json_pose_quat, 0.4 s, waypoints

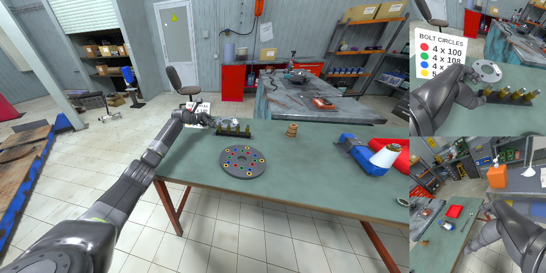R 299 -456 381, 73 41 -54, 39 -91 -15, 96, tips 15 -12 123, 21 106 124, 4 106 125, -13 107 122, -28 104 102. L 743 338 71, 38 -64 -67, -86 -52 0, 38, tips 15 -20 124, 24 -72 126, 7 -73 125, -10 -40 66, -21 -39 59. Base. Head 29 29. Camera 140 43 465, 70 42 -58, 47 -88 -6
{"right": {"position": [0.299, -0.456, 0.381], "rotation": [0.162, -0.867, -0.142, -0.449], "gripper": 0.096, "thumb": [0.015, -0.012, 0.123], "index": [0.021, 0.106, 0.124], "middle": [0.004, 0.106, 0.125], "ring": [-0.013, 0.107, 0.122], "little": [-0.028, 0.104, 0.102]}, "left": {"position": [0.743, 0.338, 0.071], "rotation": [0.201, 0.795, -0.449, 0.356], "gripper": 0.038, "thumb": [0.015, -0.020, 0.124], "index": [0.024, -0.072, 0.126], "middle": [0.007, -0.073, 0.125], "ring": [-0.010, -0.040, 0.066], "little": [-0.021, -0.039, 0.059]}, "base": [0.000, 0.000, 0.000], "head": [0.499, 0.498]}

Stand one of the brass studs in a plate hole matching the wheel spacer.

{"right": {"position": [0.298, -0.457, 0.381], "rotation": [0.161, -0.867, -0.142, -0.449]}, "left": {"position": [0.753, 0.315, 0.049], "gripper": 0.023, "thumb": [0.015, -0.027, 0.124], "index": [0.024, -0.062, 0.126], "middle": [0.007, -0.065, 0.125], "ring": [-0.010, -0.041, 0.066], "little": [-0.021, -0.039, 0.060]}}
